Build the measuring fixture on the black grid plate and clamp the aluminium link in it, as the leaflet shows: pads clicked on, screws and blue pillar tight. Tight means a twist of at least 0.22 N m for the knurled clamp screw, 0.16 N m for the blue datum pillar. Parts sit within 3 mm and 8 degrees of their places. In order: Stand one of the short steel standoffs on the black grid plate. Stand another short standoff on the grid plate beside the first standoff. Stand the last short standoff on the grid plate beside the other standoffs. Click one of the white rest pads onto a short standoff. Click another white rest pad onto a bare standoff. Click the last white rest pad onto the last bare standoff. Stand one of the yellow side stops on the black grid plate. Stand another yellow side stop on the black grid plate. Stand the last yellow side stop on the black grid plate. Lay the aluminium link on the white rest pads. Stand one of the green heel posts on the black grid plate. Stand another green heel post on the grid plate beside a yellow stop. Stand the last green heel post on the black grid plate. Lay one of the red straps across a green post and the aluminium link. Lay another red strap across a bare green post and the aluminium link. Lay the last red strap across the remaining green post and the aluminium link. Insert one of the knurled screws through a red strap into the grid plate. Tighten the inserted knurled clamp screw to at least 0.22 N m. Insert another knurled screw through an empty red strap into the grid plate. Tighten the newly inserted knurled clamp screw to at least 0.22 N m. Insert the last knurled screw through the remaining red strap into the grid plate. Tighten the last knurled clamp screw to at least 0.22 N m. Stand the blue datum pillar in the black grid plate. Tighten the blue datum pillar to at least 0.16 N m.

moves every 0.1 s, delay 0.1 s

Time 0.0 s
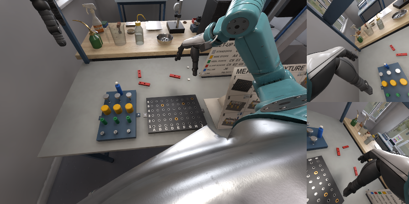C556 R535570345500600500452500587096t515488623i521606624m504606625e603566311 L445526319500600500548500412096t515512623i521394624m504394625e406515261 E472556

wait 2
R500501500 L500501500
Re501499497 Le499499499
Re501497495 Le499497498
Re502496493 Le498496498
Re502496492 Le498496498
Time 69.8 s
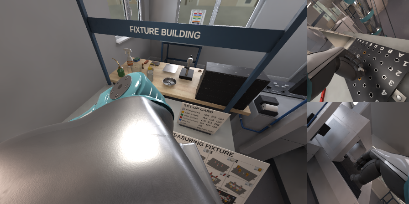C546 R632571183556583510581443515026t515526625i524567625m506567626e552580119 L455669334500600500419500558009t515467624i523444626m507442625e431584292 E580546

L500501500
L500502500
L500503500
L500504500
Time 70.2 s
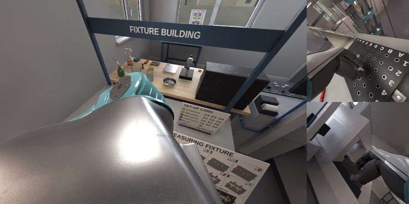C546 R632571183556583510581443515026t515526625i524567625m506567626e552580119 L455669334500600500419500558008t515466624i524444626m507441625e431584293 E580546

hold
L499503500
hold
hold
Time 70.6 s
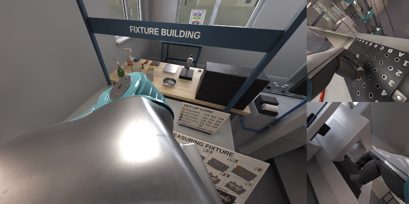C546 R632571183556583510581443515026t515526625i524567625m506567626e552580119 L455670334500600500419500558008t515466624i524444626m507441625e432584293 E580546

hold
L500499500
L500497500
L499496500
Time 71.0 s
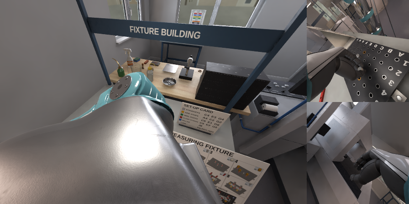C546 R632571183556583510581444515026t515526625i524567625m506567626e552580119 L455669333500600500419500558008t515466624i524444626m507441625e431584292 E580546

L500496500
L500497500
hold
hold
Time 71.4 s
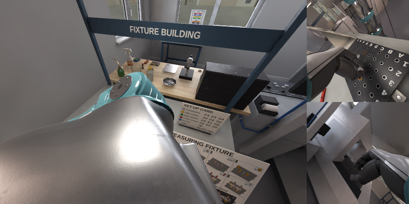C546 R632571183556583510581443515026t515526625i524567625m506567626e552580119 L455668334499600500419500558008t515466624i524444626m507441625e431584292 E580546

hold
L500502500
L500504500
L501504500
L500503500
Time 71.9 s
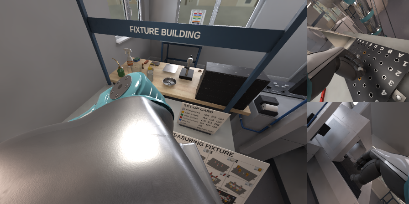C546 R632571183556582510581443515026t515526625i524567625m506567626e552580119 L455669334500600500419500558008t515466624i524444626m507441625e431584292 E580546

hold
hold
Lt500496499
Lt500499500i500501500m500501500
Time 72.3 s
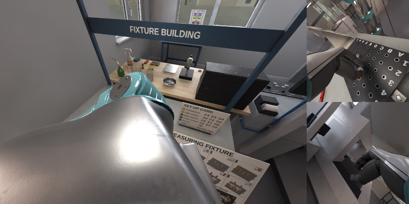C546 R632571183556583510581443515026t515526625i524567625m506567626e552580119 L455670334500600500419500558008t515466624i524444626m507441625e432584293 E580546

Lt500501500i500499500m500499500
Lt500501500i500498500m500498500
Lt500502500i500498500m500498500
Lt500502500i500497500m500498500
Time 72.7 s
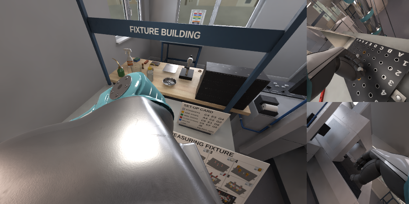C546 R632571183556583510581443515026t515526625i524567625m506567626e552580119 L455670334500600500419500558012t515468624i524442626m507439626e432584293 E580546

Lt500506500i500493500m500495500
Lt500506500i500490500m500493500
Lt500504500i499493500
hold
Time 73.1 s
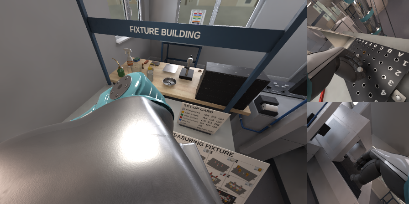C546 R632571183556583510581443515026t515526625i524567625m506567626e552580119 L455670334500600500419500558026t515473624i524433626m507433626e432584293 E580546

hold
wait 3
L501498500
L502490501
L505482503e497495496
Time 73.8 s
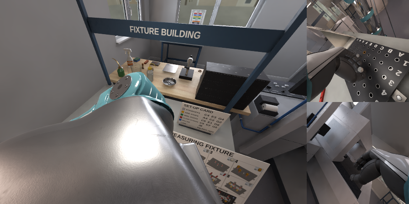C546 R632571183556583510581443515026t515526625i524567625m506567626e552580119 L455668334499600500419500558027t515474624i523432626m507432626e431584292 E580546

L519484511500499499500
L534492520
L543499525500498500500
L546503527
